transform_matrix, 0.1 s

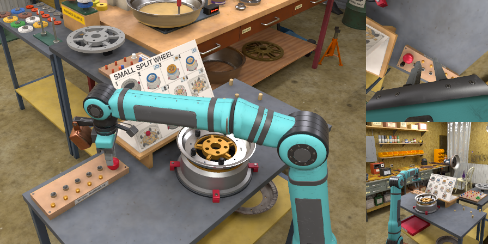R 550 490 135, 6 -4 -100, -87 49 -7, 30. Base. Camera -378 736 986, 70 -38 -60, -46 -89 2
matrix: -0.492 -0.869 0.056 0.550 -0.871 0.490 -0.039 0.490 0.007 -0.068 -0.998 0.135; gripper: 0.030
base: 0.000 0.000 0.000

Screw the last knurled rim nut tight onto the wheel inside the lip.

matrix: -0.078 -0.995 0.067 0.595 -0.996 0.075 -0.040 0.499 0.035 -0.069 -0.997 0.130
